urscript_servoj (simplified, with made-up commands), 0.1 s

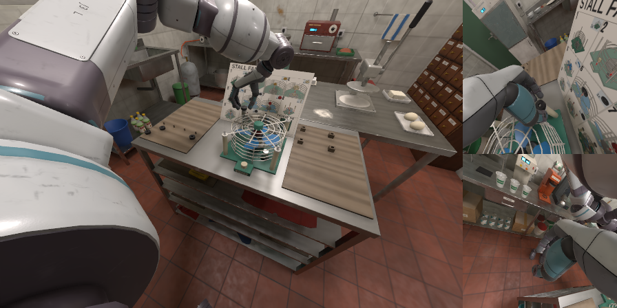R joints 167 53 -136 89 -46 115 32, 620 -439 284, 0 0 -100, -100 9 0, 36, tips 21 30 153, 30 86 155, 6 86 155. L joints -24 134 40 86 97 -100 149, 743 496 147, 1 -1 -100, 53 -85 1, 34, tips 22 -31 153, 30 -85 155, 6 -86 154. Torso joints 364. Base. Head 45 45. Camera 215 57 496, 50 50 -70, 71 -71 0
right: servoj([2.9126, 0.9253, -2.3784, 1.5595, -0.7983, 2.0089, 0.5628])
right: rq_move(179)
right: set_thumb([0.021, 0.030, 0.153])
right: set_index([0.030, 0.086, 0.155])
right: set_middle([0.006, 0.086, 0.155])
left: servoj([-0.4252, 2.3462, 0.6905, 1.5060, 1.6923, -1.7386, 2.6040])
left: rq_move(182)
left: set_thumb([0.022, -0.031, 0.153])
left: set_index([0.030, -0.085, 0.155])
left: set_middle([0.006, -0.086, 0.154])
set_torso([0.364])
set_base([0.000, 0.000, 0.0000])
set_head([0.7835, 0.7800])

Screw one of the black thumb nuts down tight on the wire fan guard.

right: servoj([2.9135, 0.9263, -2.3782, 1.5598, -0.7973, 2.0095, 0.5630])
left: servoj([-0.4871, 2.3894, 0.7100, 1.3508, 1.8856, -1.8355, 2.8396])
left: rq_move(190)
left: set_thumb([0.022, -0.034, 0.153])
left: set_index([0.030, -0.082, 0.155])
left: set_middle([0.006, -0.083, 0.154])
set_base([0.000, 0.000, 0.0001])
set_head([0.7814, 0.7799])
